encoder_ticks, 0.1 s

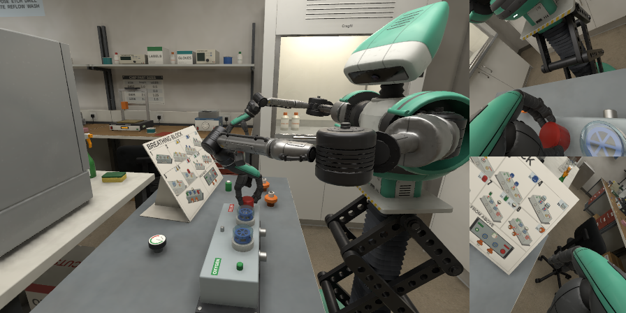R joints 99 74 -87 105 -107 65 -146, 544 -336 194, 0 0 -100, 100 0 0, 96, tips 15 -12 123, 21 106 124, 4 106 125, -13 107 122, -28 104 102. L joints 93 39 -92 79 125 -94 -105, 462 136 109, 2 -3 -100, 82 57 0, 33, tips 17 -21 125, 24 -68 126, 6 -70 125, -10 -43 56, -22 -41 51. Torso joints 271. Base. Camera 433 799 438, 10 -95 -28, -99 -11 1
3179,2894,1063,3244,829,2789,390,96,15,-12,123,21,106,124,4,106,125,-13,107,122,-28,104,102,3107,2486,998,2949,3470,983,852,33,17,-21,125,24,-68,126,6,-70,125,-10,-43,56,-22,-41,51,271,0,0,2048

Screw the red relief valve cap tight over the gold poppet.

3178,2894,1063,3243,830,2788,389,96,15,-12,123,21,106,124,4,106,125,-13,107,122,-28,104,102,3110,2480,997,2947,3464,977,849,18,17,-45,118,23,-56,123,6,-59,121,-10,-43,56,-21,-40,51,271,0,0,2048
